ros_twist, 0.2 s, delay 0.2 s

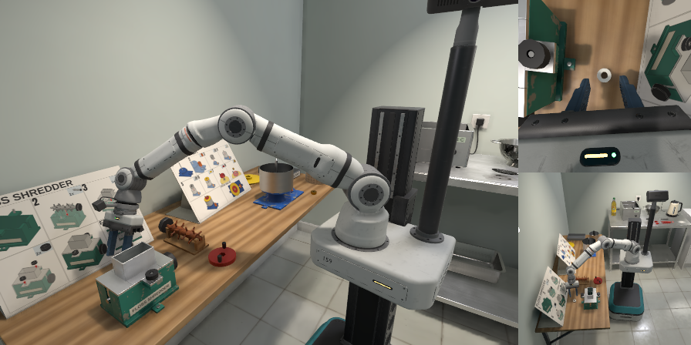R 578 -512 66, 38 12 -92, 34 -94 1, 45. Base. Camera 801 279 542, -69 -65 -31, -68 73 -2

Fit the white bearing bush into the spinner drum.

twist: {linear: {x: 0.022, y: 0.011, z: -0.052}, angular: {x: 0.00, y: 0.00, z: 0.00}}
gripper: {position: 0.045}
cmd_vel: {linear: {x: 0.000, y: 0.000}, angular: {z: 0.00}}
